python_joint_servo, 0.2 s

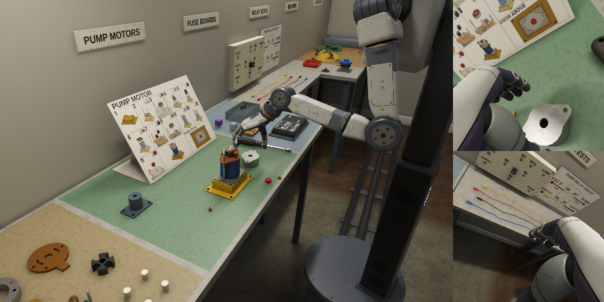R joints -47 65 93 129 93 -98 14, 305 -470 496, 0 0 -100, 100 0 0, 96, tips 15 -12 123, 21 106 124, 4 106 125, -13 107 122, -28 104 102. L joints -22 5 16 122 1 -66 17, 371 358 82, 0 0 -100, -90 -44 0, 86, tips 15 4 124, 21 -97 125, 4 -98 125, -12 -98 122, -28 -98 106. Torso joints 900. Camera -264 1165 608, 60 -64 -48, -73 -69 0
right.servo_j([-0.820, 1.141, 1.620, 2.244, 1.627, -1.711, 0.246])
right.gripper.move(0.096)
right.move_thumb(0.015, -0.012, 0.123)
right.move_index(0.021, 0.106, 0.124)
right.move_middle(0.004, 0.106, 0.125)
right.move_ring(-0.013, 0.107, 0.122)
right.move_little(-0.028, 0.104, 0.102)
left.servo_j([-0.387, 0.095, 0.281, 2.134, 0.018, -1.159, 0.289])
left.gripper.move(0.086)
left.move_thumb(0.015, 0.004, 0.124)
left.move_index(0.021, -0.097, 0.125)
left.move_middle(0.004, -0.098, 0.125)
left.move_ring(-0.012, -0.098, 0.122)
left.move_little(-0.028, -0.098, 0.106)
torso.move(0.900)

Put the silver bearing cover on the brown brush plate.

right.servo_j([-0.821, 1.139, 1.618, 2.244, 1.626, -1.709, 0.244])
left.servo_j([-0.400, 0.121, 0.255, 2.098, 0.008, -1.118, 0.333])
left.move_thumb(0.015, 0.004, 0.125)
left.move_middle(0.004, -0.097, 0.125)
